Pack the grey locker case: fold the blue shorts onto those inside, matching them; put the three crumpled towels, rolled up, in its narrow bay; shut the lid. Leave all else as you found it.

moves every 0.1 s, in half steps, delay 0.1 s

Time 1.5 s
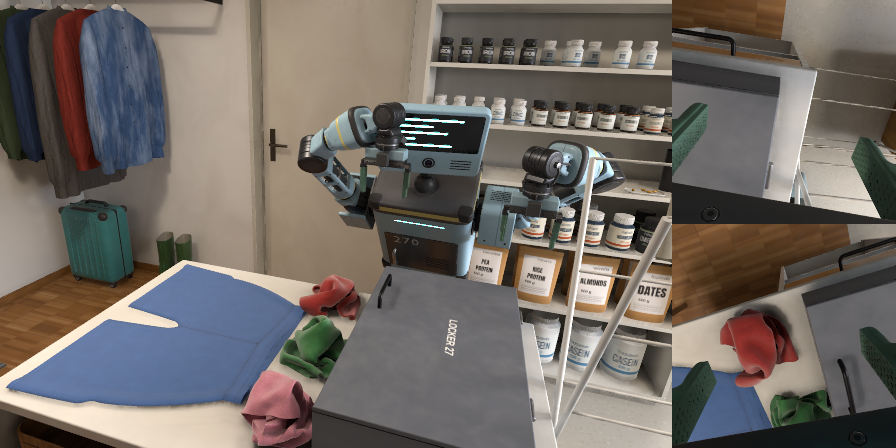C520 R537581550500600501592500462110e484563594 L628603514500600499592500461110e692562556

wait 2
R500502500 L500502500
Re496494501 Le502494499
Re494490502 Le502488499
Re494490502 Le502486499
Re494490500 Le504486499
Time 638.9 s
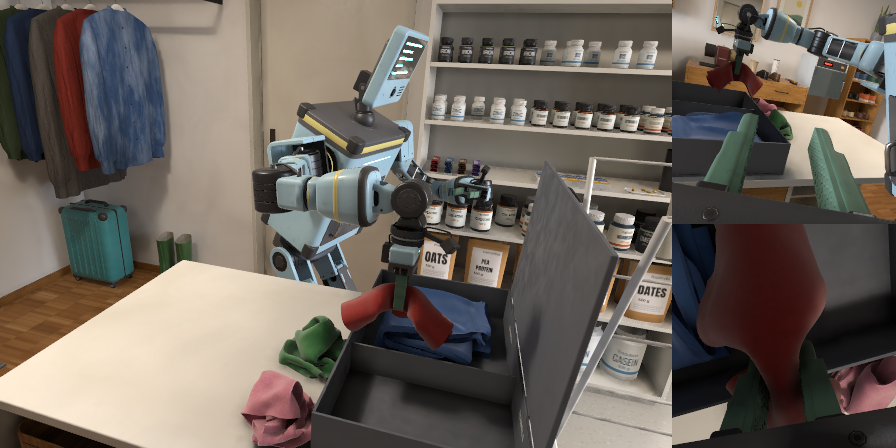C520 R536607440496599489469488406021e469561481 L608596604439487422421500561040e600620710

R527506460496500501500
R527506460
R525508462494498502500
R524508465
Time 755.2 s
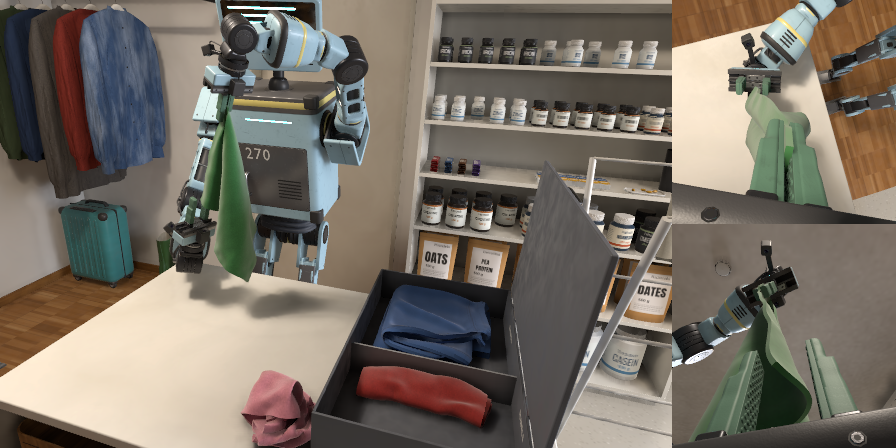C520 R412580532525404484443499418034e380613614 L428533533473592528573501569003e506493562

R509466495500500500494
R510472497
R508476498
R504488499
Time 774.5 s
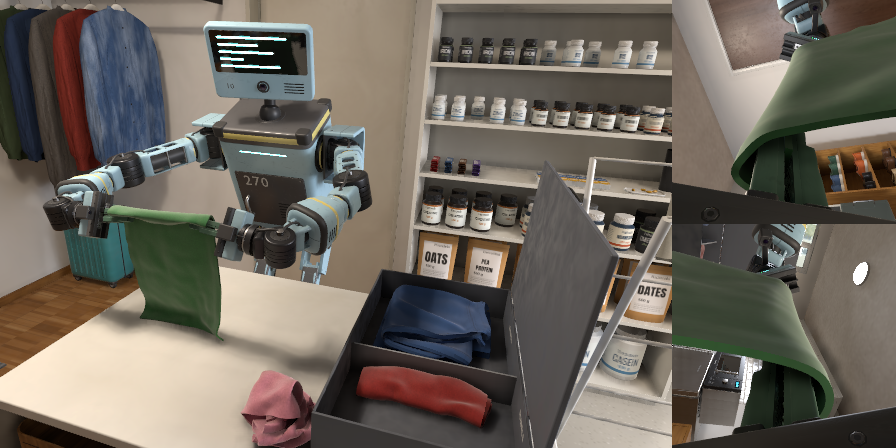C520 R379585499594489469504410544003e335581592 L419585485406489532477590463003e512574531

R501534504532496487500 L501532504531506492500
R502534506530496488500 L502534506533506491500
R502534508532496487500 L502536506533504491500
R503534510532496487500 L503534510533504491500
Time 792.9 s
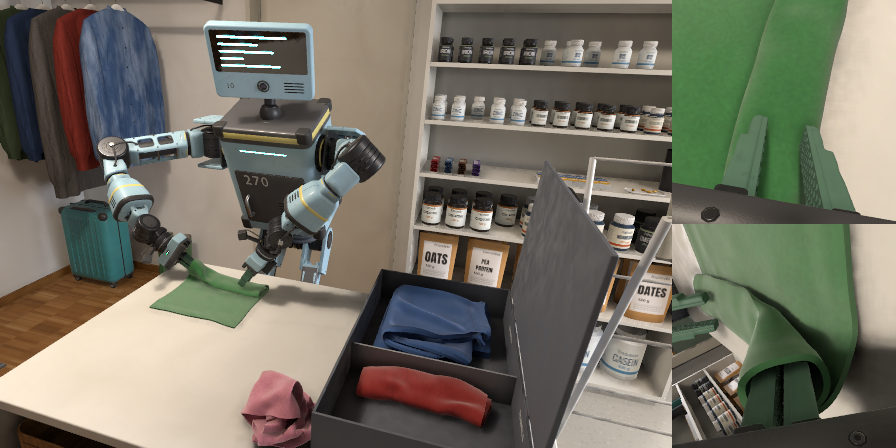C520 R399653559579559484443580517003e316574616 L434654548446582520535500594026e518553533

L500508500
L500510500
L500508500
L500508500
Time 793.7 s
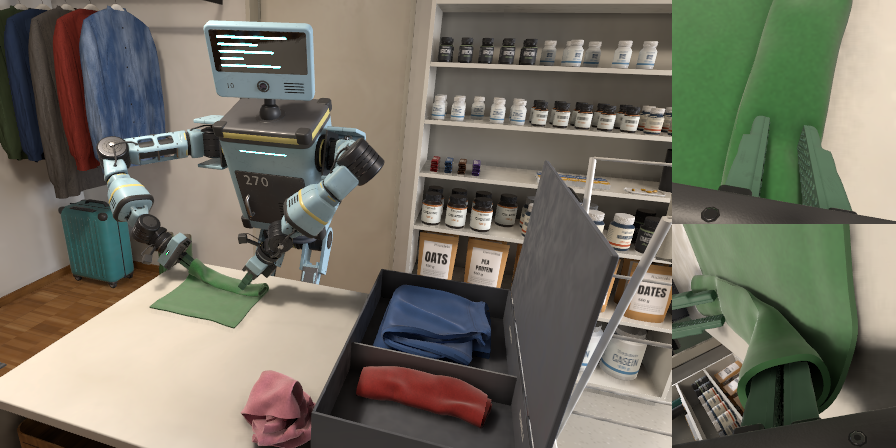C520 R399653559579559484443580517003e316574616 L434656548446582520535500594023e517555532

hold
hold
hold
R500500500500500500510 L500502500500500500497
R500500500500500500506
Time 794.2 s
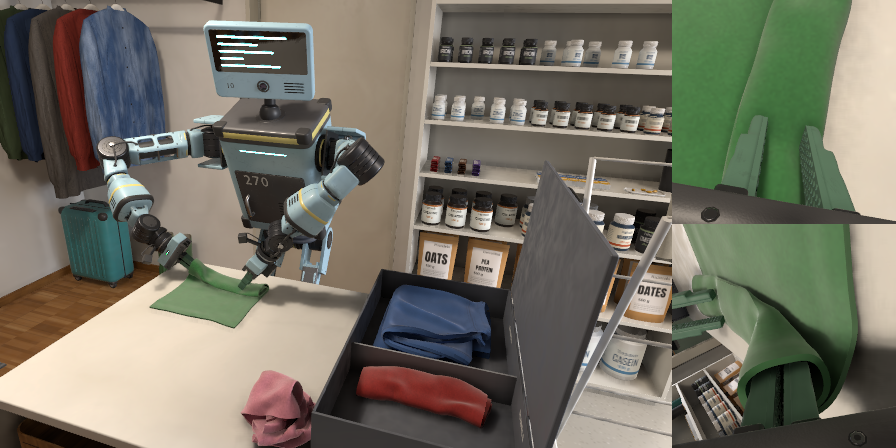C520 R399653559579559484443580517005e316574616 L434656548446582520535500594026e517554532

hold
hold
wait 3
L500500500500500500503
hold
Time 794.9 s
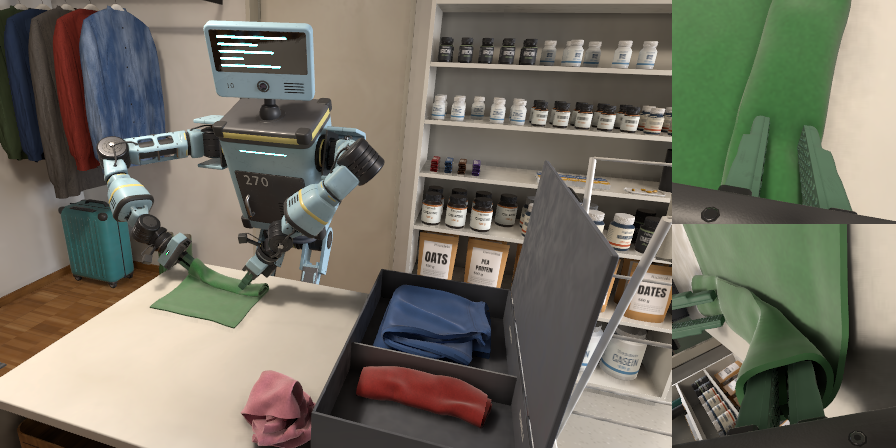C520 R399653559579559484443580517008e316574616 L434656548446582520535500594023e517555532

hold
R498498501 L500500500499500498497
R494496500499500498500
R490496501 L500500500500500500500
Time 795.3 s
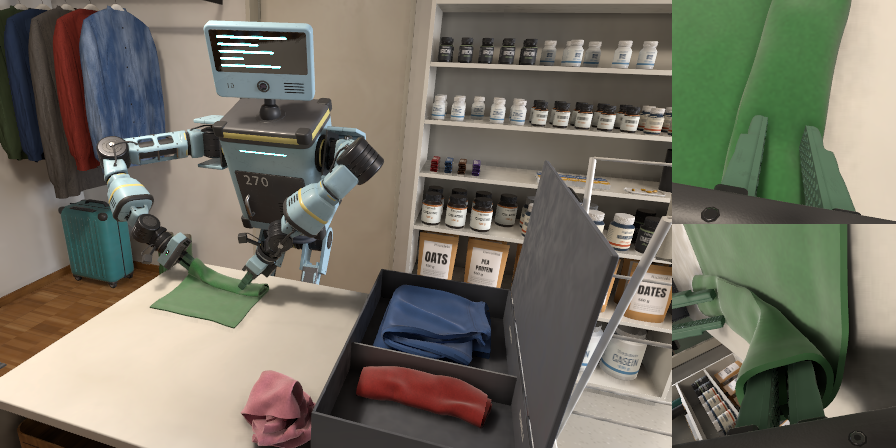C520 R399653559579559484443581517008e316574616 L434656548446582520535500594023e516554532

R489496504
R486492502
R482490504
R478490505
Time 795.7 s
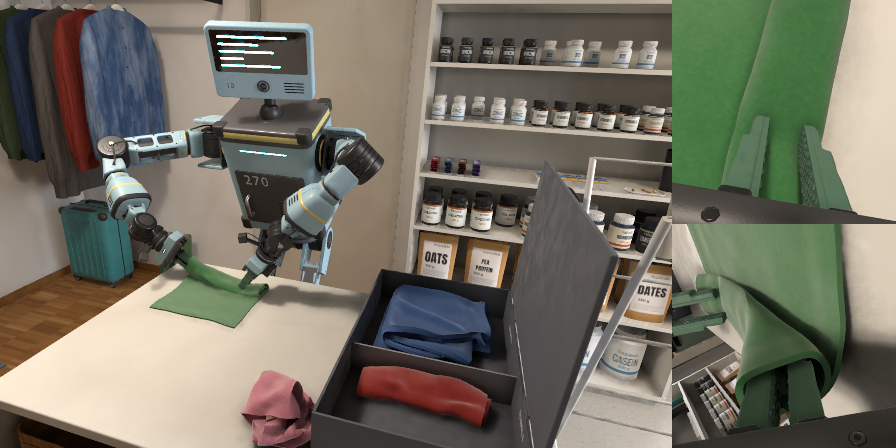C520 R396651559579558483444581517008e315573618 L434656548446582520535500594023e517554532

R478490505 L500502500500500500503
R478490505
R476488504 L500500500500500500497
R478488505
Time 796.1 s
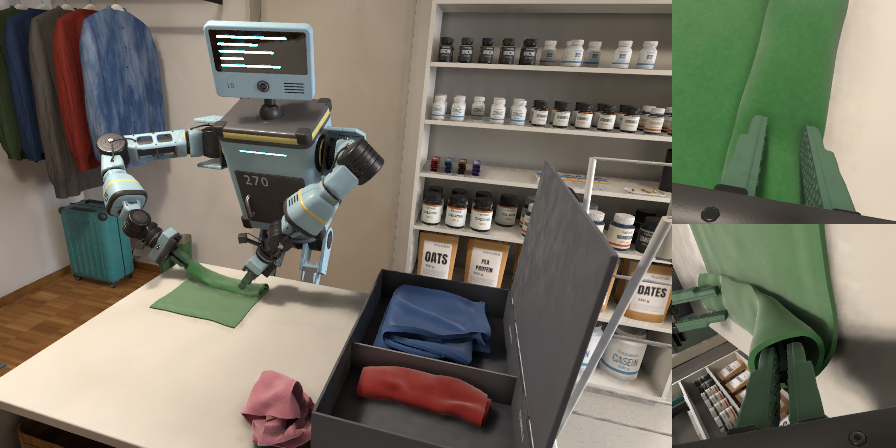C520 R391649561579559483444581517008e313572622 L434656548446582520535500594026e517554532

R478488505 L500500500500500500490
R478490505
R478490503 L500500500500500500510
R478490503
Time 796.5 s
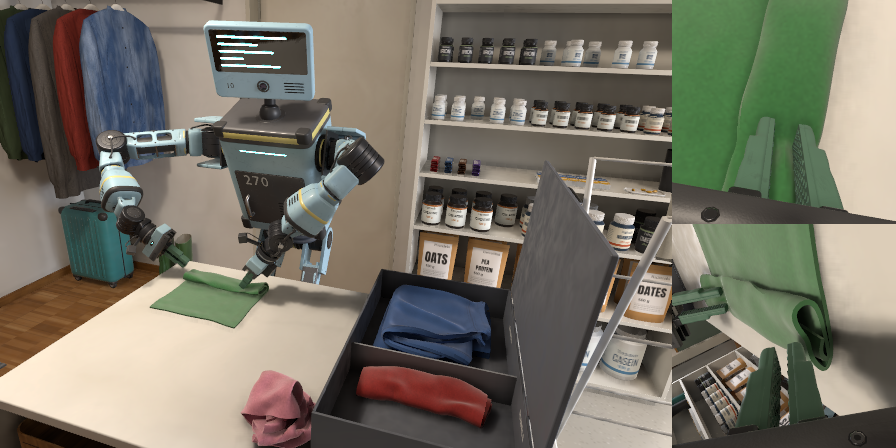C520 R386647562579559483444581517008e311570626 L434656548446582520535500594016e517554532

R486492502e497488505
R494498502e500492500
hold
hold
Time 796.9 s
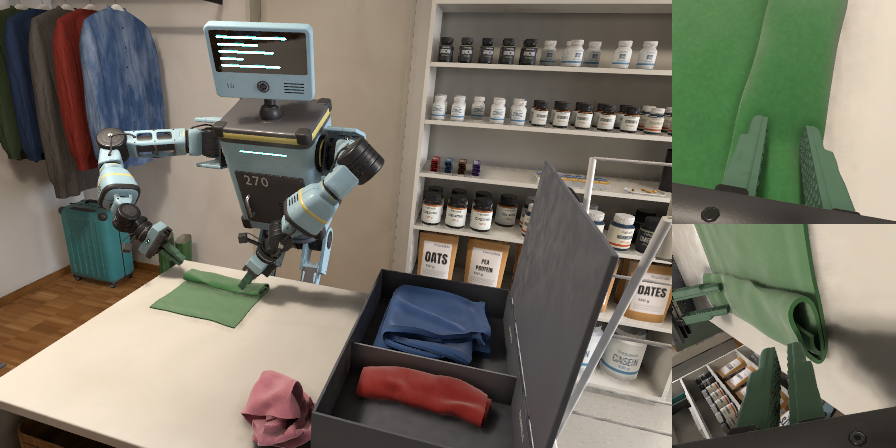C520 R384645562579559483444581517008e310569628 L434656548446582520535500594026e517554532

hold
hold
R504496499493494504505 L500492500
R508494499484490509510e499498503 L500484500
R510492499482488510500e499498503 L500480500
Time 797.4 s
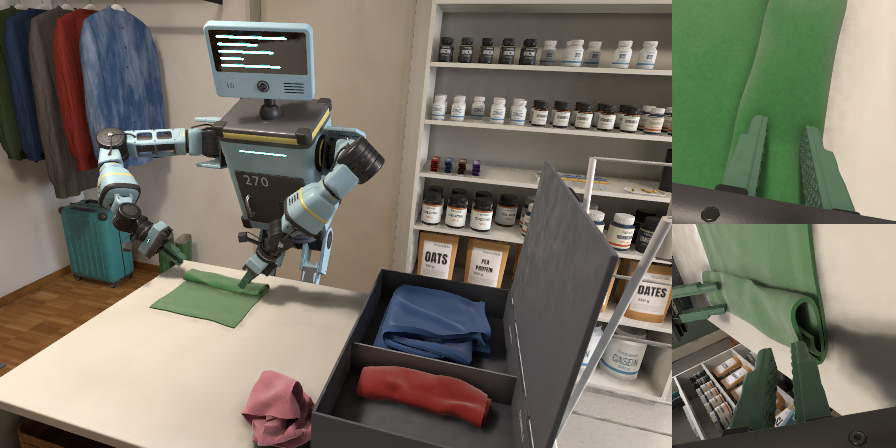C520 R384645562578560484441580512018e310568627 L434655548446582520535500594026e517554532

R510492499482488510506e500494500 L503480501501500502503
R511492496480486511500 L502480499
R511494496481486513505 L504482499501500502533
R510494499479486513500 L507486496
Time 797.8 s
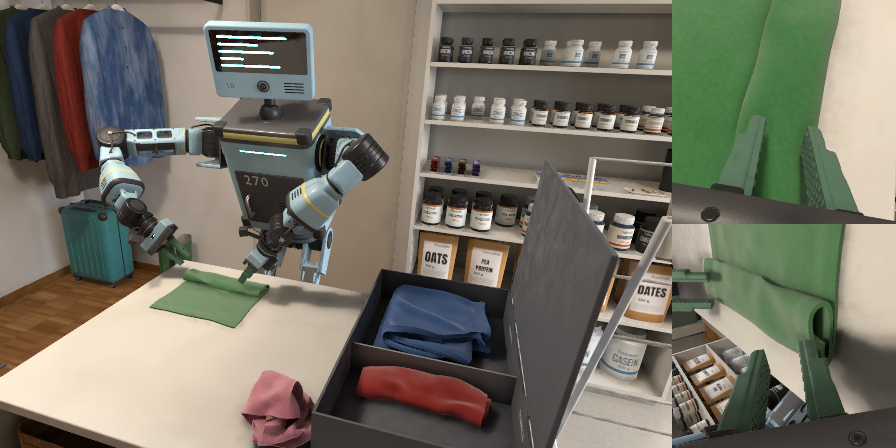C520 R387643561575564482435575495029e310567627 L434650548445581520535500594036e520552533

R512494498478486511507 L511488494500500500540
R514494498478486511500 L513490494500500500535
R513496496477484514506 L511492490
R513498496477482514500 L508496493
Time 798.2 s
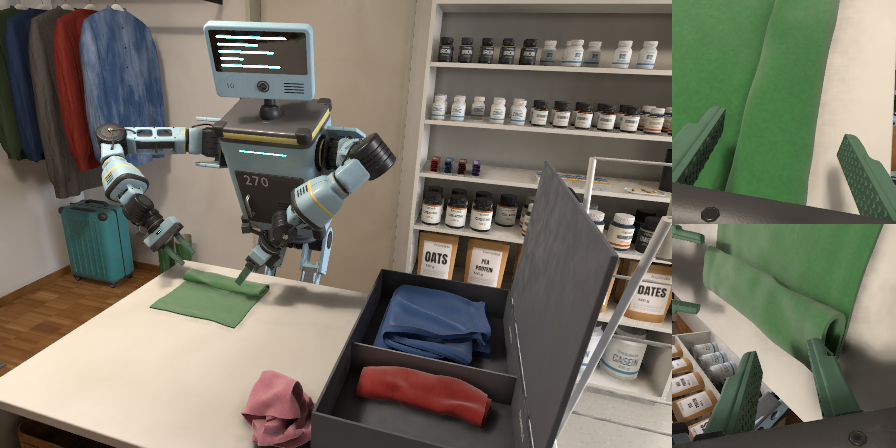C520 R389642561571568479429566475041e311564626 L437648546445581520535501594092e525551534

R514500498477482512508
R514500498477480512500
R514502498478476511507
R513502496480476511500
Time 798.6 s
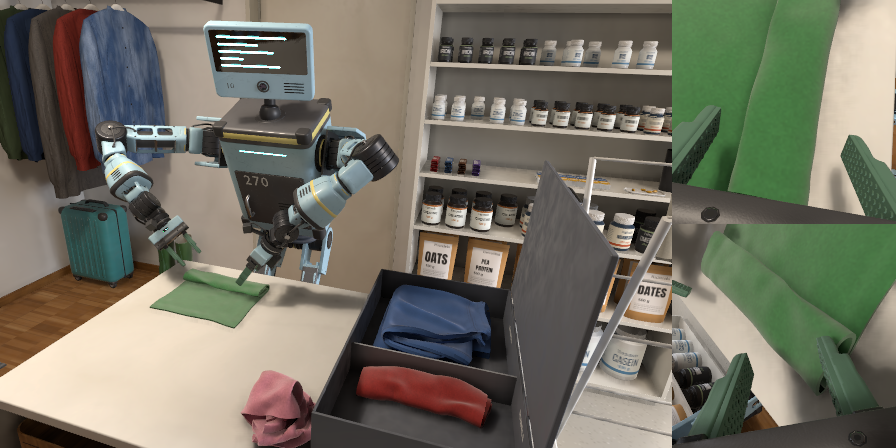C520 R392642560567571478429553454056e312562623 L437647546445581520535500594092e527552534

R516504497480476511507
R516502497478476511500
R514502498478478511506
R513504496480478509500
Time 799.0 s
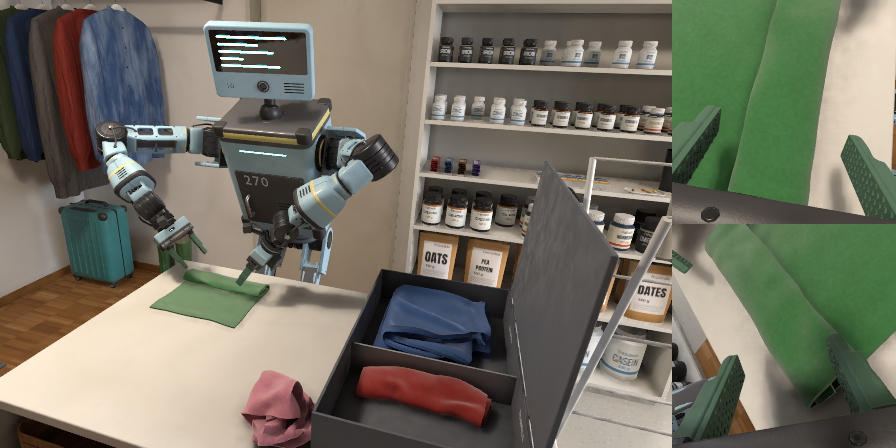C520 R396643560565573479435538434069e314561619 L437647546445581520535500594092e527552534

R513506496482478508506
R514506498482478510500
R514504498482480510506e515486476
R513506496482480510500
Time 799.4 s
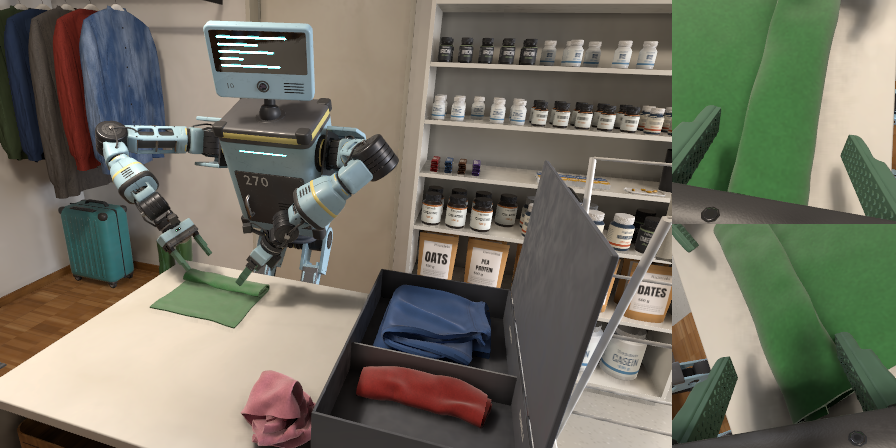C520 R399644559563575479446523419081e316561615 L437647546445581520535500594092e526552534

R511506496484482508505
R511506496484482508500
R511508496484482508505
R511508496485482507500
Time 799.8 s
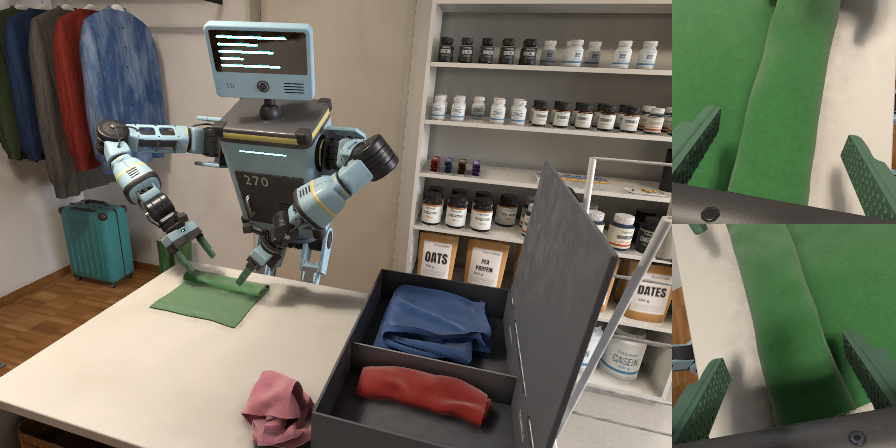C520 R402645558561576478457509410092e318559611 L437647546445581520535500594092e526552534

R510508497488484508500
R506504498491492505500
hold
R500500500
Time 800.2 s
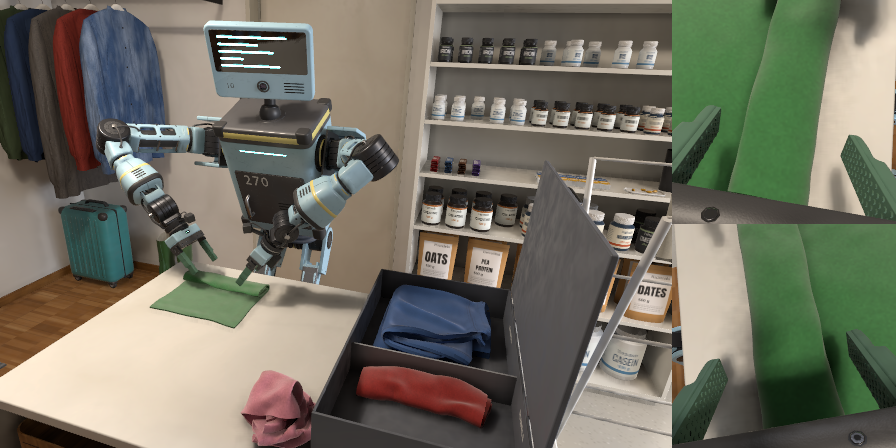C520 R403647557560577478465500406092e321558608 L437647546445581520535500594092e526552534

hold
R500504500500500500497 L500502500502500499497
R501514502 L500512500
R501526502 L500524500
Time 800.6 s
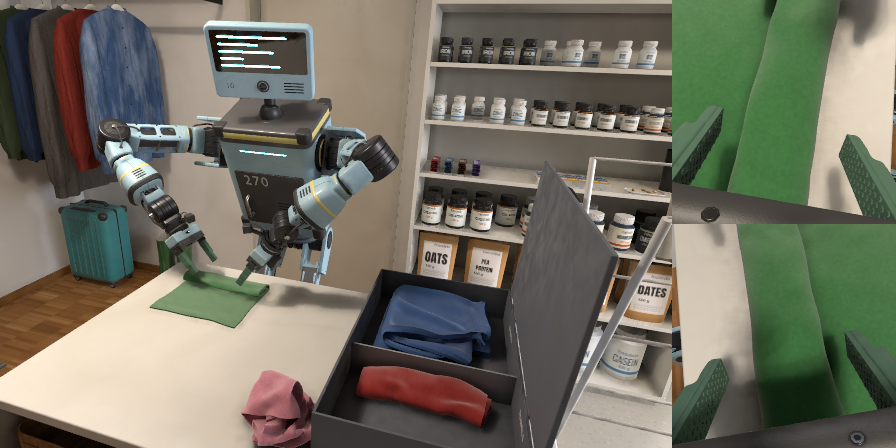C520 R403647557560577477465500406089e321558608 L437648546445581521535500594089e527553534

R498532501 L500530500500502500500
R498532501 L500530500
R500528500 L499526498
R501522502 L500522500
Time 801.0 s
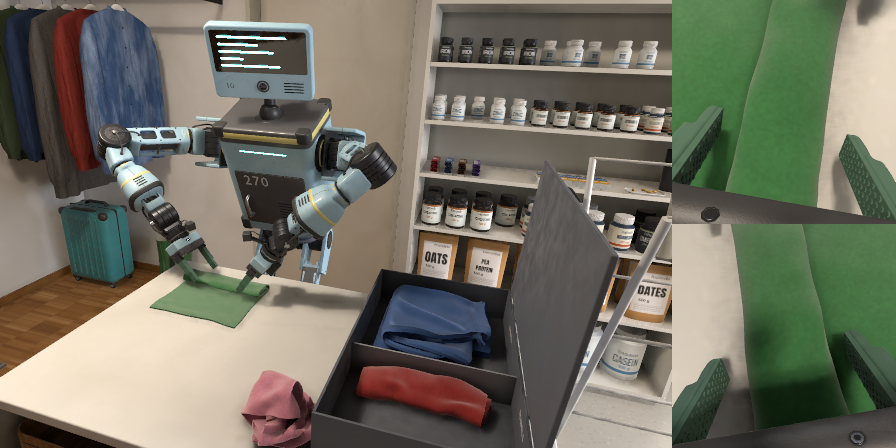C520 R403654558560577477465500406089e322562606 L437654546445581521536500593089e525557533

R500514500 L500516500
R500508500500500500491 L502508499500500500490
R501504502 L501504502
R501502502500500500490 L501502502500500500488
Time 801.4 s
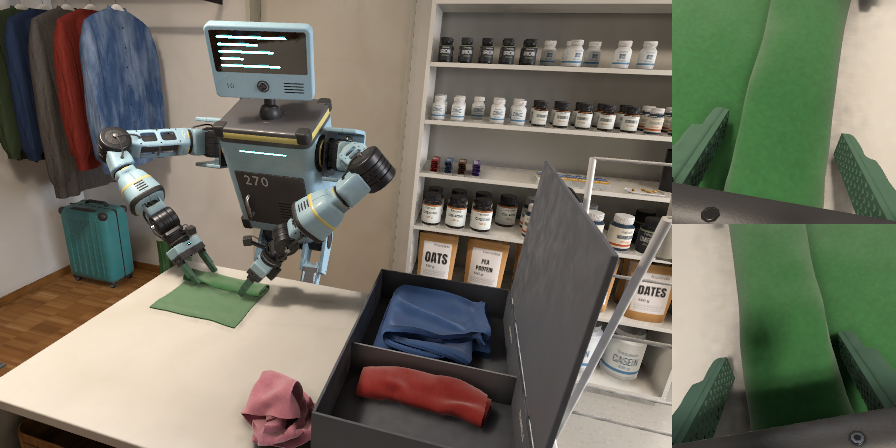C520 R403657558560577477465500406080e322564605 L437657546445581521536500593079e525560533

R501500502 L501500502
R501500504500500500491 L501500504500500500493
L502500506
R501500504500500500494 L502500506500500500494
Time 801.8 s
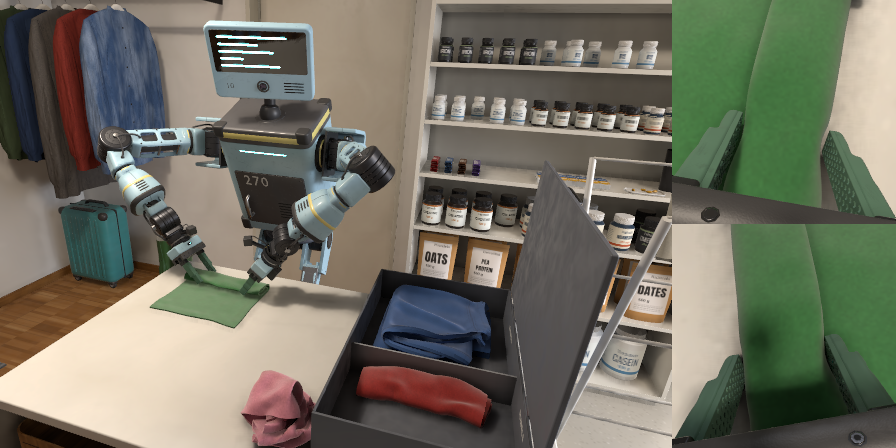C520 R404657558560577477465500406061e322564605 L437657546445581521536499593062e524559533

R502500506e499502503 L502500506
R502500508500500500494e499504503 L504500505500500500493
R502500508e499506503 L504500507
R502500506502500499494e496506506 L502500508500500500494
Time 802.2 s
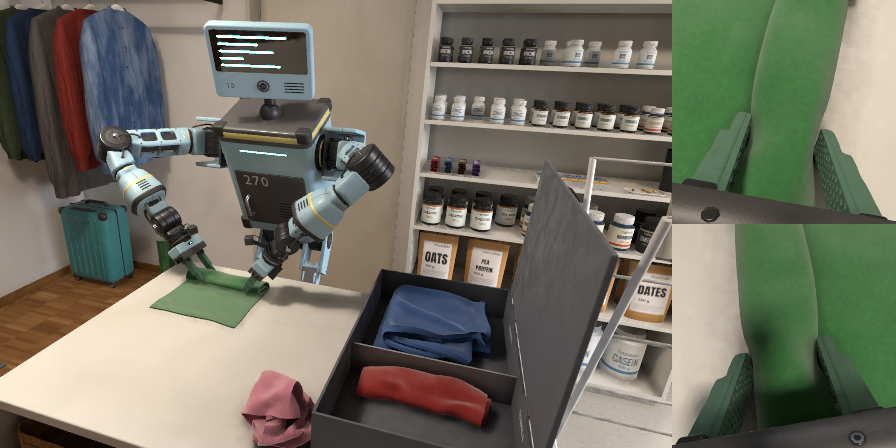C520 R404657560560577477465500406049e322564605 L438657548445581521536500593049e524558533

R502500506e496508506 L502500506
R504500505500500500494e496508506 L504500505500498500494
R504500507e492510509 L504500507
R502498506500500500494e494508508 L502498508500500500493
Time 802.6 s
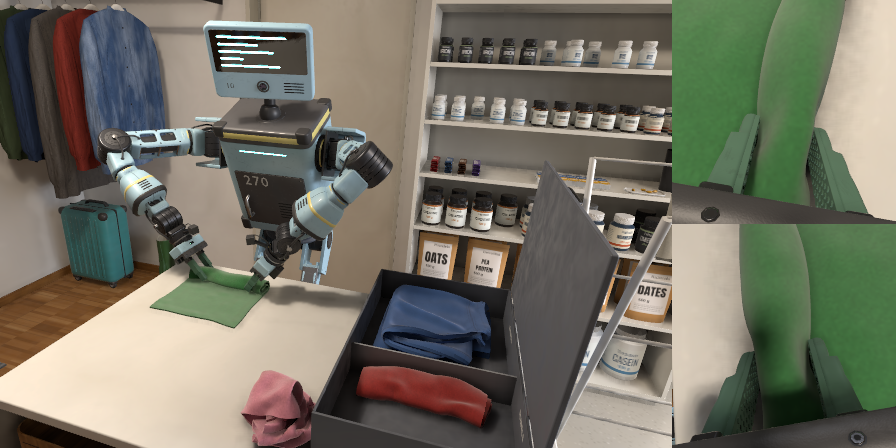C520 R405657561560577478465500406038e321565606 L439657549445581521535500594037e523557533

R502502508500500500500e494512508 L502502508
R502500506500500500494e493512511 L502500506500500500494
R502500508e493514511 L502502508
R504500507500500500497e494512508 L504500505500500500497
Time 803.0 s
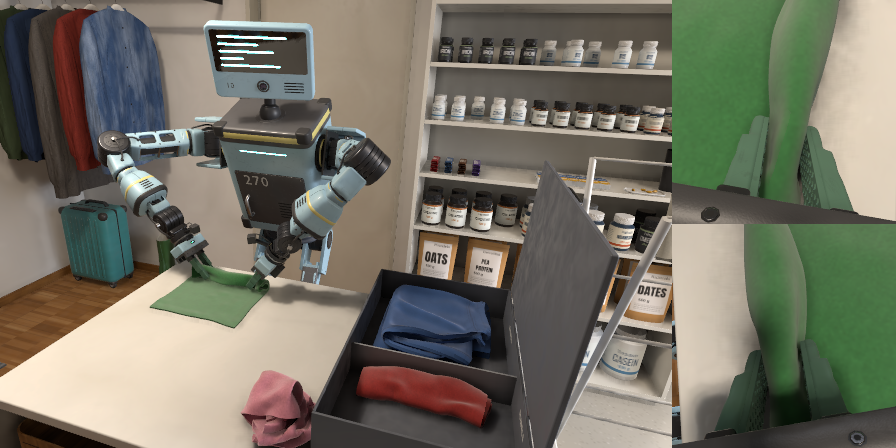C520 R405657562560577478465501406026e320568608 L439657551445581521535500594024e521555533

Re496508506 L501500504
L501500502
R500500500
hold
R500500500500500500513 L500500500500500500515
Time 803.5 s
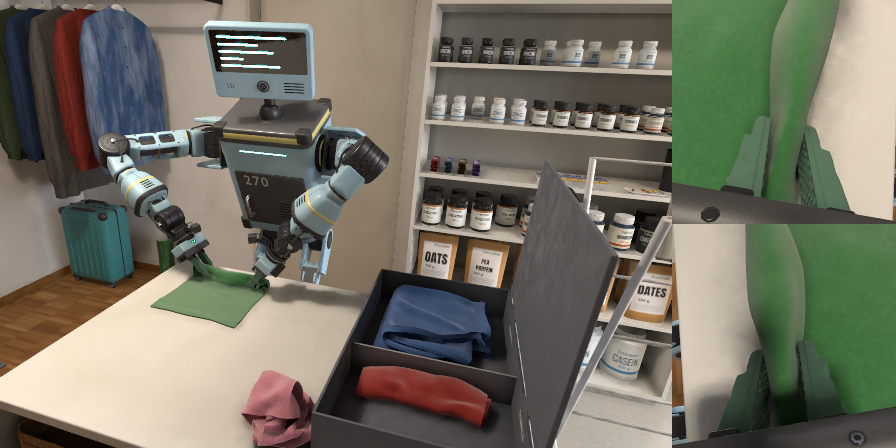C520 R405657563560577478465501406023e319569610 L440657551445581521535499594022e520553533

R499500496498500501500 L498498494
R497498490498500501527e497508505 L496498489497500499524
R496494487e496510508 L496494487
R493490485500500500514e496508508 L494490487500500500513
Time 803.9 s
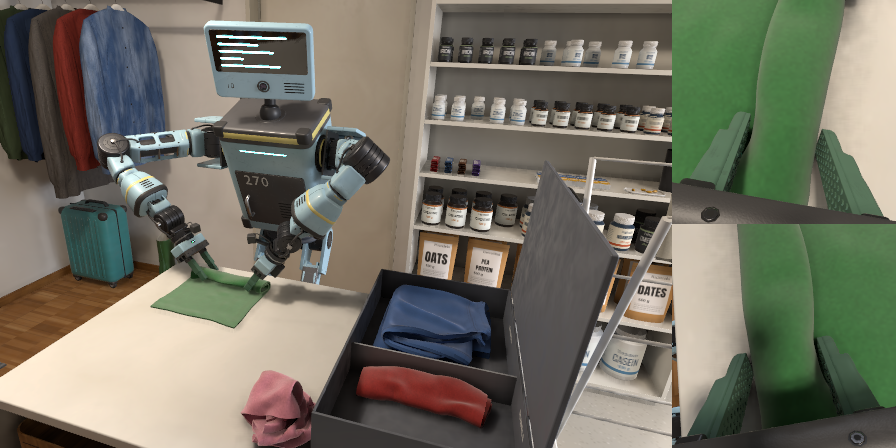C520 R405656562560577477465500406051e319570610 L439657550445581520535500594051e520554533

R494482487e492506513 L494484489
R495474491e489506518 L497474490500500500503
R496466495500500500503e490496516 L498464492
R498462494 L496460495500500500495
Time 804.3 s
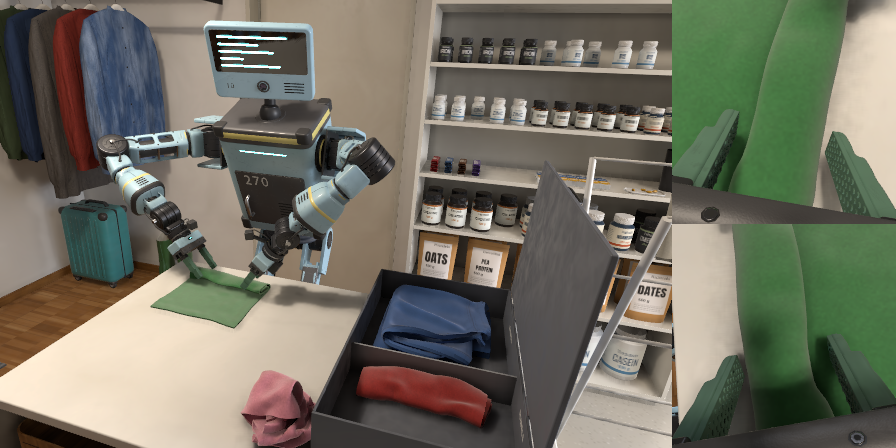C520 R404652559560577477465500406068e317572613 L438652547445581520535500594067e524554533

R498462492500500500495 L496462495
R496464487500500500491 L496464489500500500497
R489472478 L497472478
R482482472500500500496 L498482469501500502497
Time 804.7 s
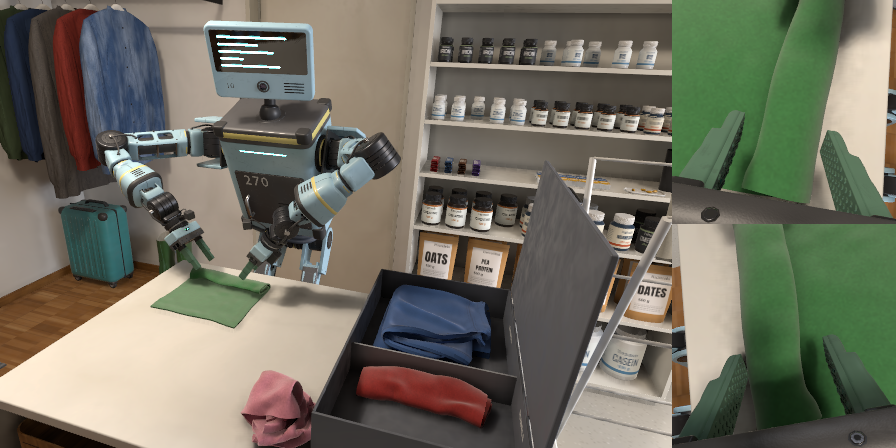C520 R403644557560577477465500406058e316568615 L437644545445581520535500594059e528551535

R479488469 L499486465
R481488466500500500496 L500488462500500500496
R478490465 L499488458
R479494461501500502500 L498490456
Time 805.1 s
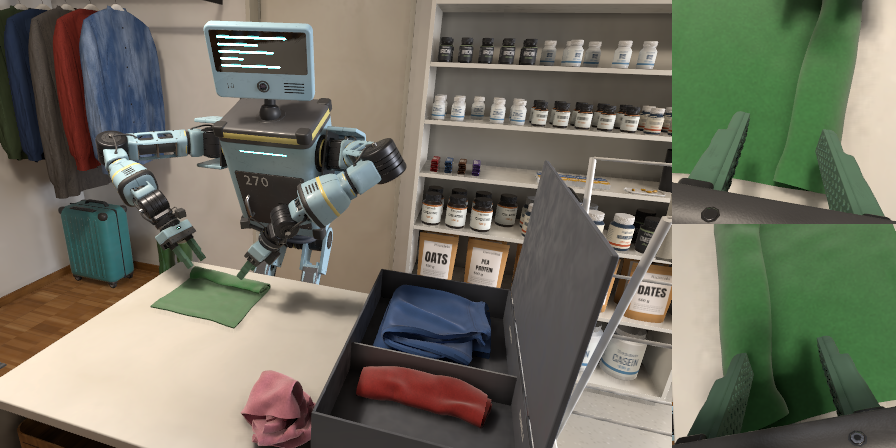C520 R399640550560576477465500406050e316569615 L437641537445581520535500594052e532554535

R478498459504500505500 L498494454502500499500e495510497
R477502457507498508497 L497498453501500497496e488508496
R477504457508498510500 L495500451502500493500
R477506457508498510500 L495504451501498489500
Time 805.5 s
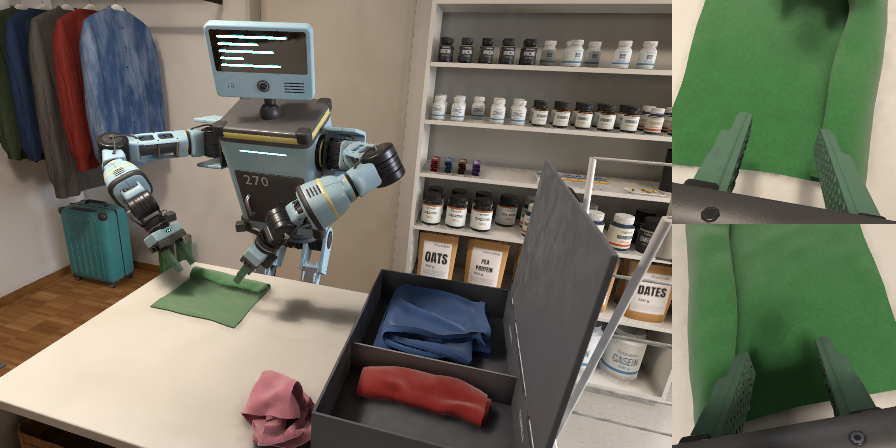C520 R394640541557580481466502406047e318569611 L437640527447582521535499594048e532557535

R477504457508498510500 L493504454501498489500
R479508461508498510500 L496508455501498491497
R482510464508498510500e527496466 L494510458501498491500
R482510464507498508497e527496466 L496510461501498491500
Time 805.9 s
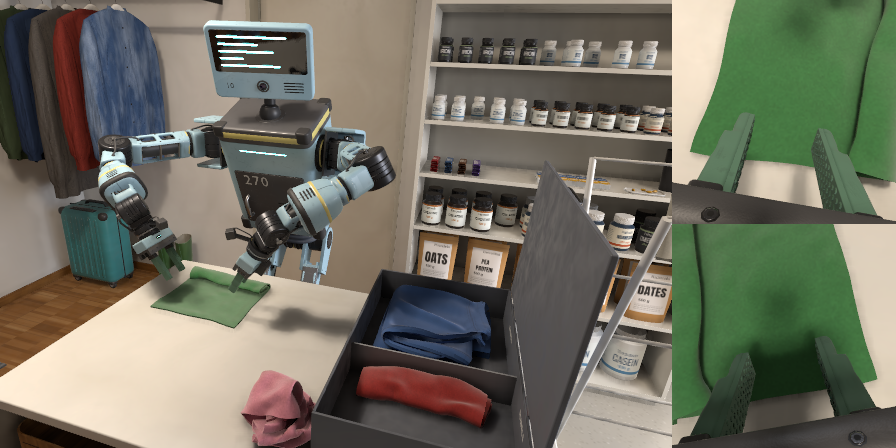C520 R389642532552585487467505406047e323570604 L435642516453586521533495594045e526559533

R482512464507498508500 L494510462501498491500
R484514470507498508500 L495512466502498493500
R492506482 L496506480
R496504495 L500504494499500498500
